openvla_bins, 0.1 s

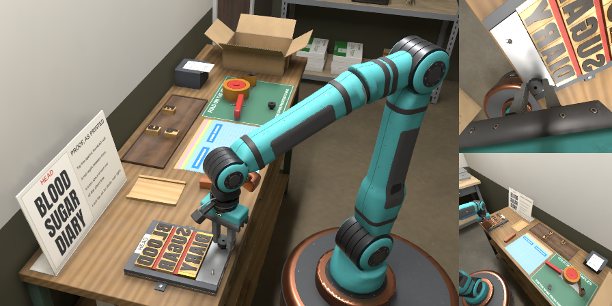R -15 221 1252, -3 82 57, -85 -32 42, 29. Camera 942, 2 -82 -57

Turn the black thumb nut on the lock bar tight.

128 128 128 128 128 128 102
